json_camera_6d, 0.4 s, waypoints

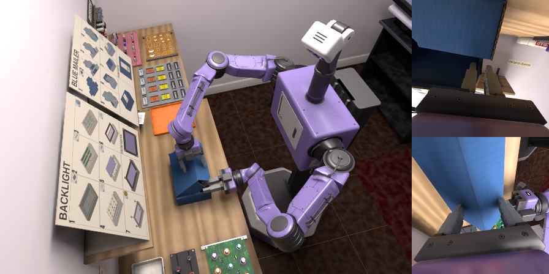R -48 119 1171, 22 73 64, 96 -27 -3, 74. L -2 208 1172, -96 26 1, 21 80 -57, 20. Base. Camera 1184, -6 -57 -82
{"right": {"position": [-0.048, 0.119, 1.171], "rotation": [-0.153, -0.624, 0.766, 0.963, -0.267, -0.025], "gripper": 0.074}, "left": {"position": [-0.002, 0.208, 1.172], "rotation": [0.160, 0.546, 0.823, 0.211, 0.795, -0.568], "gripper": 0.020}, "base": [0.000, 0.000, 0.000]}

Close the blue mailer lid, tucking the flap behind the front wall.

{"right": {"position": [-0.047, 0.120, 1.172], "rotation": [-0.154, -0.625, 0.766, 0.963, -0.269, -0.026], "gripper": 0.073}, "left": {"position": [0.002, 0.254, 1.122], "rotation": [0.526, 0.384, 0.759, 0.202, 0.810, -0.550], "gripper": 0.020}, "base": [0.000, 0.000, 0.000]}
